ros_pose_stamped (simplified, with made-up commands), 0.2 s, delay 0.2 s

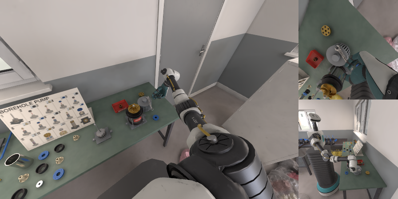R 521 -415 159, 9 93 -37, 15 -38 -91, 21, tips 15 29 125, 23 65 125, 6 65 125, -10 40 66, -22 39 60. Base. Head -35 45. Camera 62 -52 716, 57 -40 -71, -57 -82 0
pose: {position: {x: 0.5213, y: -0.4146, z: 0.1589}, orientation: {x: -0.826, y: -0.037, z: -0.077, w: 0.557}}
gripper: {position: 0.0214}
thumb: {thumb_x: 0.0153, thumb_y: 0.0287, thumb_z: 0.1245}
index: {index_x: 0.0234, index_y: 0.0652, index_z: 0.1254}
middle: {middle_x: 0.0062, middle_y: 0.0651, middle_z: 0.1252}
ring: {ring_x: -0.0098, ring_y: 0.0404, ring_z: 0.0662}
little: {little_x: -0.0216, little_y: 0.0390, little_z: 0.0599}
base: {forward: 0.0000, left: 0.0000, turn_left: 0.000}
head: {pan: -0.611, tilt: 0.786}

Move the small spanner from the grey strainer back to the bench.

pose: {position: {x: 0.4940, y: -0.4148, z: 0.1233}, orientation: {x: -0.769, y: 0.063, z: -0.087, w: 0.630}}
gripper: {position: 0.0218}
thumb: {thumb_x: 0.0154, thumb_y: 0.0284, thumb_z: 0.1246}
index: {index_x: 0.0234, index_y: 0.0654, index_z: 0.1254}
middle: {middle_x: 0.0062, middle_y: 0.0655, middle_z: 0.1252}
ring: {ring_x: -0.0098, ring_y: 0.0404, ring_z: 0.0663}
little: {little_x: -0.0214, little_y: 0.0390, little_z: 0.0600}
